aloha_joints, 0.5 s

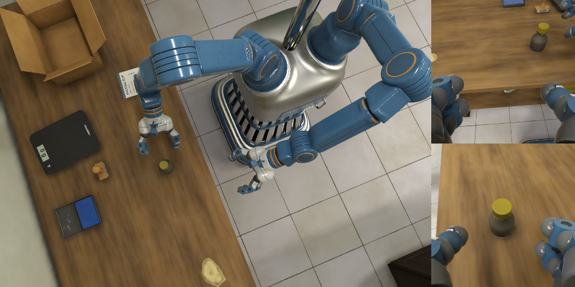R joints 64 21 -41 131 91 67 -73, 141 -543 868, 76 -20 -62, -27 -96 -1, 74, tips 0 -49 116, 16 48 117, -15 48 118. L joints -29 58 22 104 97 10 -60, 326 -336 922, -3 -82 -57, -100 3 0, 80, tips 0 52 116, 15 -50 117, -15 -50 117. Torso joints 114. Camera 381 -444 1955, -16 7 -98, 38 93 0
[-0.505, 1.007, 0.378, 1.823, 1.696, 0.177, -1.039, 0.69, 0.000, 0.052, 0.116, 0.015, -0.050, 0.117, -0.015, -0.050, 0.117, 1.112, 0.358, -0.709, 2.289, 1.596, 1.174, -1.279, 0.65, 0.000, -0.049, 0.116, 0.016, 0.048, 0.117, -0.015, 0.048, 0.118, 0.114]

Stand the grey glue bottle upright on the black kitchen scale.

[-0.507, 1.007, 0.376, 1.824, 1.704, 0.179, -1.044, 0.70, 0.000, 0.052, 0.116, 0.015, -0.051, 0.117, -0.015, -0.051, 0.117, 1.130, 0.405, -0.694, 2.282, 1.628, 1.202, -1.332, 0.64, 0.000, -0.048, 0.116, 0.016, 0.046, 0.117, -0.015, 0.046, 0.118, 0.113]
